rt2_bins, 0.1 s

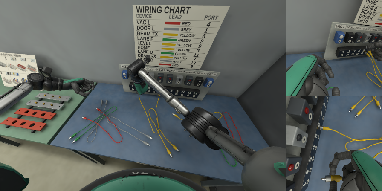R 564 36 184, 58 45 -68, -23 -71 -66, 2, tips 17 33 107, 27 54 108, 7 45 62, -10 43 55, -22 42 51. L 482 290 216, -22 -73 -65, -97 24 5, 11, tips 17 -28 106, 17 -66 108, 6 -43 74, -10 -40 66, -22 -39 60. Base. Head 0 45. Camera 89 0 595, 70 0 -72, 0 -100 0

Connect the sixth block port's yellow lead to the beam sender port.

0 136 126 125 128 128 128 255 128 128 128 128 128 128 128 128 128 128 128 128 128 128 128 128 128 128 128 128 128 225 128 128 128 128 128 128 128 128 128 128 128 128 128 128 128 128 128 128 128 128
